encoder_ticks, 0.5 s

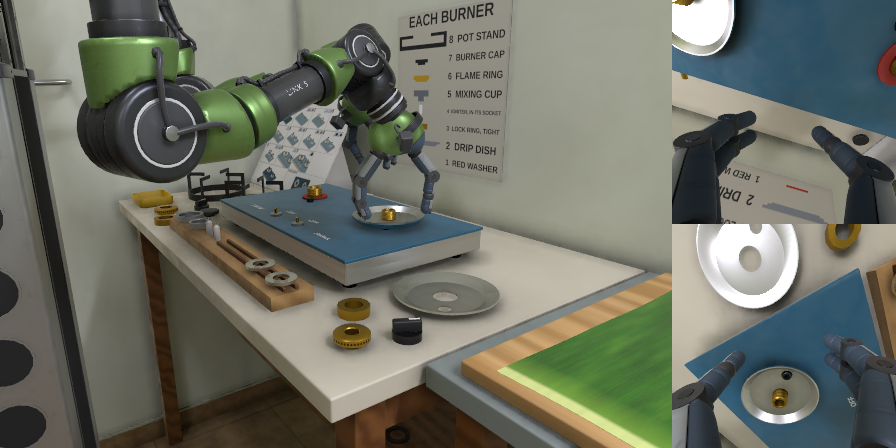R joints -25 -7 115 -24 -76 -142, 446 -97 934, 0 0 -100, -97 23 1, 86, tips 0 -52 146, 12 50 147, -12 53 147. L joints -15 9 102 -38 -114 -64, 546 168 966, 31 -3 -95, -32 94 -14, 61, tips 0 40 146, 12 -38 147, -12 -38 147. Torso joints 722. Base. Camera 54 -797 1131, 37 89 -27, 92 -39 -3
1761,1967,3360,1772,1179,428,86,0,-52,146,12,50,147,-12,53,147,1878,2155,3205,1614,755,1319,61,0,40,146,12,-38,147,-12,-38,147,722,0,0,2048

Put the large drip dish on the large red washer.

1881,1893,3404,1629,1035,719,60,0,-39,146,12,38,147,-12,39,147,1846,2235,3098,1948,757,1897,61,0,40,146,12,-39,147,-12,-37,147,722,0,0,2048
